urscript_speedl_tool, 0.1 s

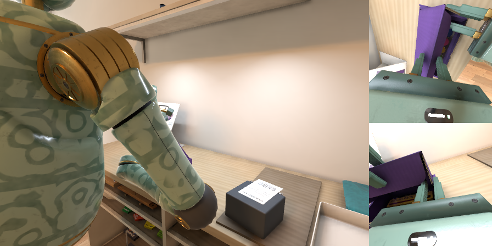R -40 297 725, 65 14 75, 75 5 -66, 16. L -108 245 788, 18 96 22, -61 28 -74, 31. Base. Camera 394, 0 21 98, 100 1 0

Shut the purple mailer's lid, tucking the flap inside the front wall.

speedl(in_tool([-0.001, -0.001, -0.066, 0.00, 0.00, 0.00]), a=5) # right
rq_move(218) # right
speedl(in_tool([0.000, 0.000, 0.000, 0.00, 0.00, 0.00]), a=5) # left
rq_move(186) # left
set_base([0.000, 0.000, 0.00])
